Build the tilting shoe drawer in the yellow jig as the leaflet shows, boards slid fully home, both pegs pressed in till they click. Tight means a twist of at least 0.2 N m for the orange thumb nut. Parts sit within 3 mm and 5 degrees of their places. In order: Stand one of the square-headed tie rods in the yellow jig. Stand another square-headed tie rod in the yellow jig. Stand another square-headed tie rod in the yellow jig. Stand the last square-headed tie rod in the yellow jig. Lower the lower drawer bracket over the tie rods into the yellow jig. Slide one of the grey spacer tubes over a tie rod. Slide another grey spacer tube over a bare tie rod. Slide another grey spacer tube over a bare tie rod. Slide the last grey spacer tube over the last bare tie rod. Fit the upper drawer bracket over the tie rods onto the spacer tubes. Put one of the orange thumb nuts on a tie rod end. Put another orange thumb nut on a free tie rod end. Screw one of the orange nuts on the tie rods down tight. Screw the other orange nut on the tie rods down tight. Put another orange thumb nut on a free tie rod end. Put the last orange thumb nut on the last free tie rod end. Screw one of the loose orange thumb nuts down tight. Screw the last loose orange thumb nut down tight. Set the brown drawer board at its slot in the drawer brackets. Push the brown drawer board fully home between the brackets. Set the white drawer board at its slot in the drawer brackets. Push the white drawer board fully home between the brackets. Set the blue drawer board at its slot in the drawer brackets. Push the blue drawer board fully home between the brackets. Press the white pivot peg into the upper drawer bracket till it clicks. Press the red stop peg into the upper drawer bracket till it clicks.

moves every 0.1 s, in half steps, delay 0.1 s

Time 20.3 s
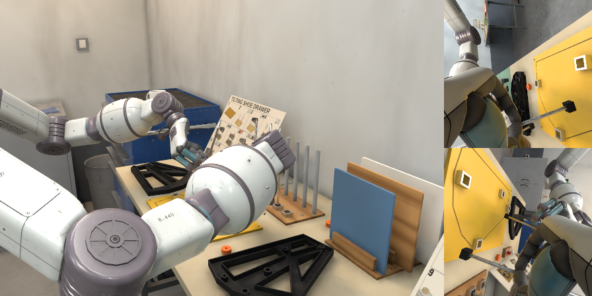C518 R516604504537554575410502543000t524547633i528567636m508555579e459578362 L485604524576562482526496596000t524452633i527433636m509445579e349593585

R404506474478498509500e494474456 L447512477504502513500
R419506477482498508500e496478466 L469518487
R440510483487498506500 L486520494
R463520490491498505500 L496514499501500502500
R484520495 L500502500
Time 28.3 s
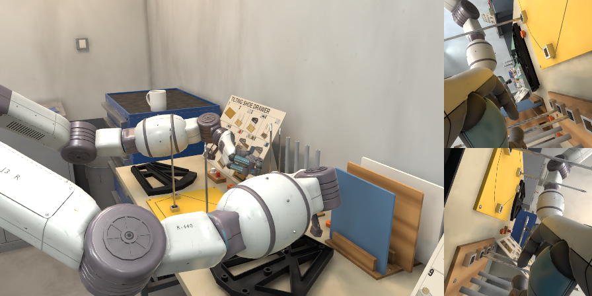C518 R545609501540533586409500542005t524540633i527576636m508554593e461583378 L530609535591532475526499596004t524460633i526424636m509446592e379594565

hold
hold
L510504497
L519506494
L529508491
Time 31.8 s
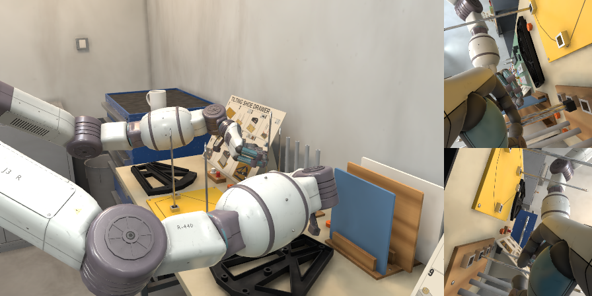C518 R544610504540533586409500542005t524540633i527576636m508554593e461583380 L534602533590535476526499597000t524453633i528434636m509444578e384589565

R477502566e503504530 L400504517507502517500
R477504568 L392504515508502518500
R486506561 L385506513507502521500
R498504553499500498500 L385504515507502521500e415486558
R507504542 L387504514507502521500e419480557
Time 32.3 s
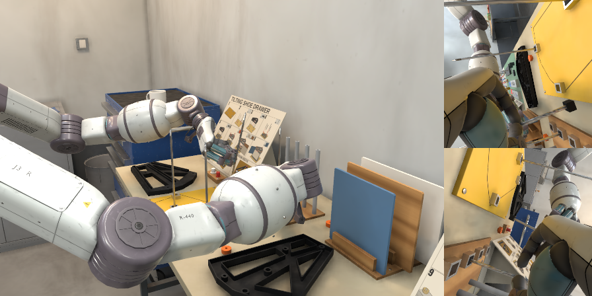C518 R539611519540533586409500542005t524540633i527576636m508554593e461584388 L511603536585549479526497597000t524453633i528434636m509444578e364590580

R510502531t500502500i500498500 L390506516507502521500e420476552
R505506515t500505500i501495500 L391508513507502521500
Ri501495500 L395504514507502521500
Rt500504500i501495500 L409506512506502519500
Rt500503500i500495500 L426508511505502515500
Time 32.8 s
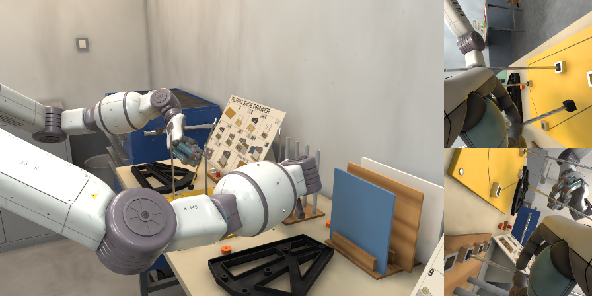C518 R541611525540533586409500542000t524544633i527572636m508554593e462583395 L480604540574565483526496596000t524453633i528434636m509444578e344585592

Rt500503500i500495500 L452516507503502510500
Rt500503500i500495500 L475522506
Rt500504500 L492518502499500504500
Rt500501499i500498499 L498508501
Rt501503498i501496497m500500497
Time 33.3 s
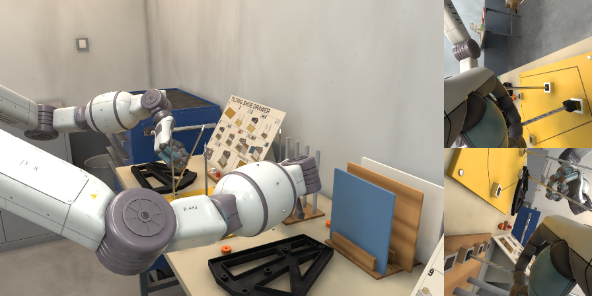C518 R541611525540533586409500542000t524547634i527567637m508554593e462583395 L471608541570569483527496596000t524453633i528434636m509444578e336583595

Rt501504497i501495496m500499496
R500498500t501506497i501494496m500500496
R499496498i501494497m500500496
R499490498m500500496
R499486498m500500496
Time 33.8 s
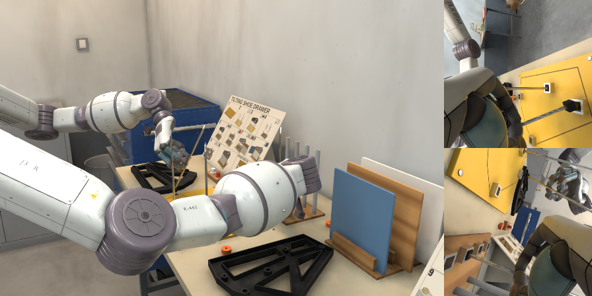C518 R541611525540533586409500542000t524547633i528566636m509554587e462583395 L471608541570570483527496596000t524453633i528434636m509444578e336583595

R500488500
Rm500500496
hold
Rm500500496
hold
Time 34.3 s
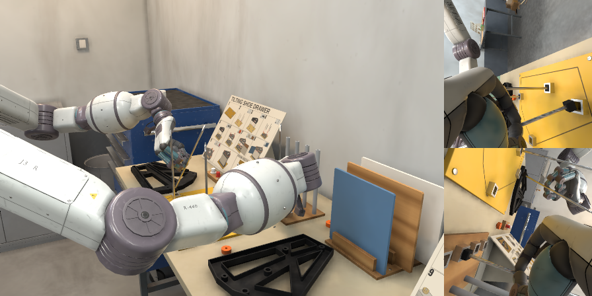C518 R541609525540533586409501542000t524547633i528566636m509554582e462583394 L471608541570570483527496596000t524453633i528434636m509444578e336583595

R499492498m500501498
R500478500
R496466501498500501500
R489460504496500501500
R474468504489500504500e511476476
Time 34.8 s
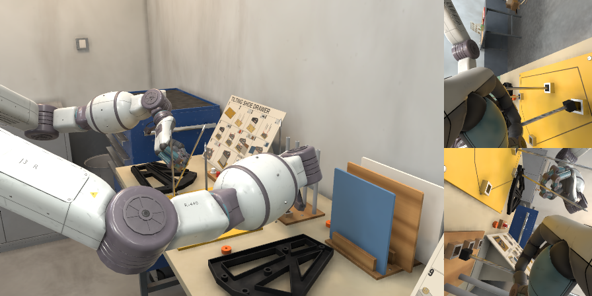C518 R540606525540533586409501542000t524547633i528566636m509555579e463582393 L471608541570570483527496596000t524453633i528434636m509444578e336583595

R454484508482500508500e512472471
R437498512476500510500e514470472
R424506513471498513500
R423506514469498514500
R425504515468500512500
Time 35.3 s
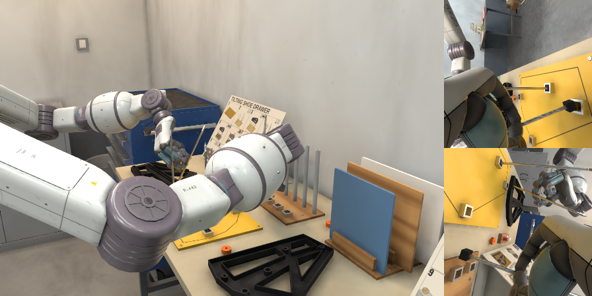C518 R526603527537552577409502542000t524547633i528566636m509555579e466575387 L471608541570570483527496596000t524453633i528434636m509444578e336583595

R433506515472500511500
R443506512478498509500
R459512509483498507500
R475518506489498505500e504490507
R490518503495500504500
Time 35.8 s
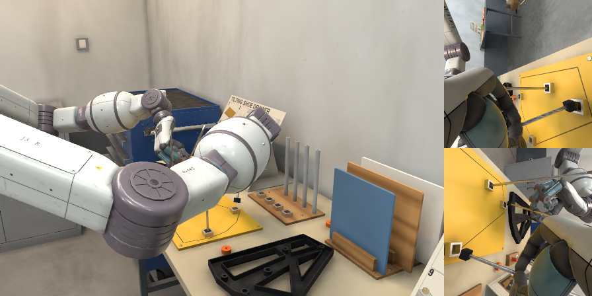C518 R512606529533569565409504541000t524547633i528566636m509555579e469569387 L471608541570570483527496596000t524453633i528434636m509444578e336583595

hold
hold
hold
R500500500
hold
R499504498500498500500 L500504500501502496500
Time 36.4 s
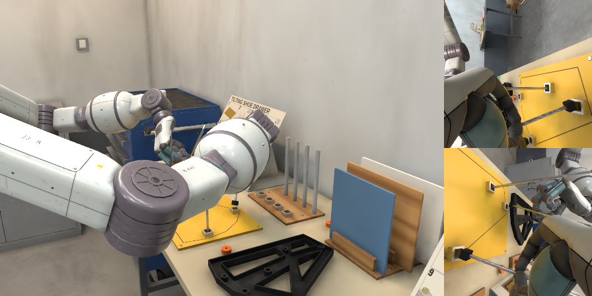C518 R511608530532570564409504541000t524547633i528566636m509555579e469569388 L471608541570570483527496596000t524453633i528434636m509444578e336583595

R499508498502496499500 L498508501
R499512498 L497510499501502496500
R500510500 L500508500
R501506502 L502506499
R501504504 L504504499
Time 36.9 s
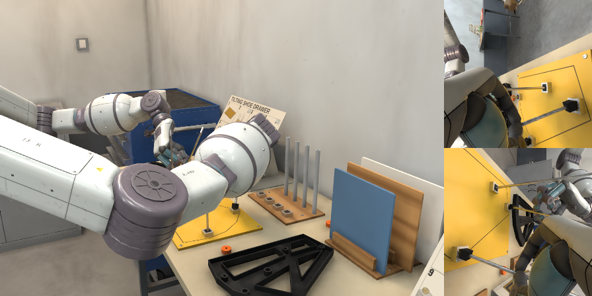C518 R511610529531569565408503540000t524547633i528566636m509555579e468570388 L471610541571568483528495596000t524453633i528434636m509444578e335584595

R499502504502498499500 L503502497501500497500
R499500503503498497500 L501500497502500493500
R493498498507498489500 L492498496502502487500e478500505
R487498493510498484500 L488498495505502482500
R482498491513498481500 L483500493506504479500
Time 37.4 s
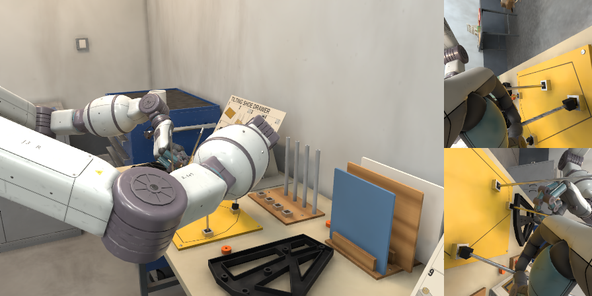C518 R511611530533565568408506539000t524547633i528566636m509555579e468572388 L471610540575564483528492596000t524453633i528434636m509444578e333585595

R481500491514496479500 L481500491507504477500
R479500492514496477500e486514461 L478502490507504475500
R479502492514496477500e486514461 L478500490507504475500
R482500489515496481500 L479500494503504476500
R483504486519496488500 L480502496497504476500
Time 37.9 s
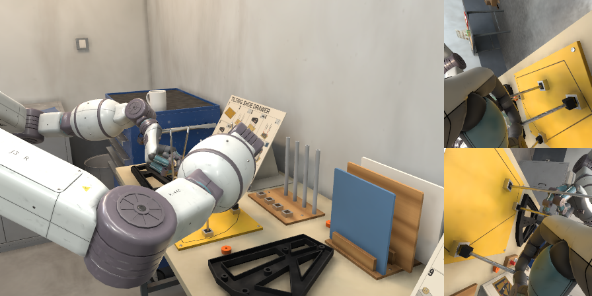C518 R506610528542550576409519537000t524547633i528566636m509555579e465575378 L467609538586548484529480594000t524453633i528434636m509444578e323586595

R495500483523498495500 L485502507490502480500
R501500483524498503500 L487500512484500484500
R507500481525498507500 L491500518479500486500
R510502480526500509500 L490502520477500486500
R510506478526500509500 L491504524475500487500e471532475
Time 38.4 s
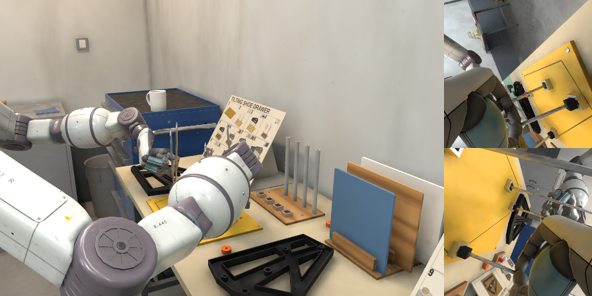C518 R505609524540534585409511539000t524547633i528566636m509555579e458585371 L463609540592532479527487595000t524453633i528434636m509444578e313591592

R510506478524500509500 L490506522477500488500
R506506486516500505500 L494506514485500492500
hold
hold
hold
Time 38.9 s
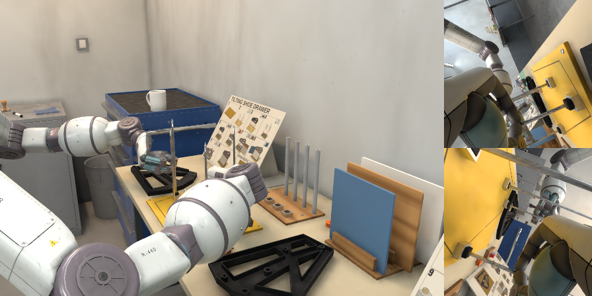C518 R507610521539525589408501540000t524547633i528566636m509555579e451594370 L462609544594523475526497596000t524453633i528434636m509444578e308597587

hold
R501504497501500502500 L499504503498500501500
R503508495499500504500 L499508504499500503500t499494498i501507497
R501510496497500503500 L499510504499500504500
R500506500496500501500t501505498i501495497 L501508502501500504500t500496498i501505497
R500504500t500502499i500498499e508490498 Lt500499499i500501499
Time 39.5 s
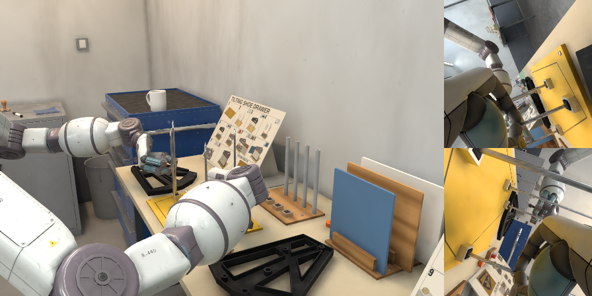C518 R507611520539526588408500540000t524547633i528566636m509555579e450594370 L462611544594525475526498596000t524453634i528434636m509444578e308598587

Rt500499500i500501500e505494496 Lt500500499i500499499
Lt500501500
Rt500499500i500501500 Li500499500
Rt500498500i500503500m500500501 Lt501502500i500498500
Rt500495500i499507500m500499506 Lt500504500i499496500m500500502
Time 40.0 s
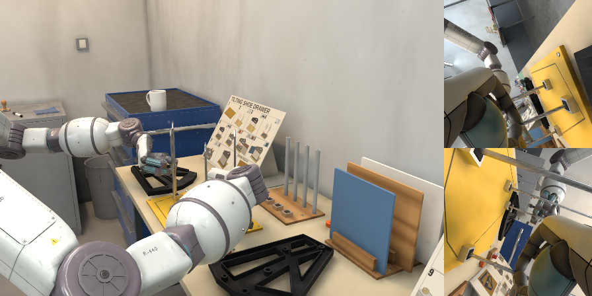C518 R507612520539527588408500540000t524546633i528567636m509555579e451593369 L462612544593526475526498596000t524454633i528433636m509444578e308597587

Rt500493500i499509500m500500507 Lt500507500i499492500m500501506
Rt500495500m500500508 Li499492500m500502509
Rt500498500m500500507 Lt500503500m500502509
Rt500501500m500500506 Lt500499500i500498500m500500507
Rt500501500i500500499 Lt500499500m500500505
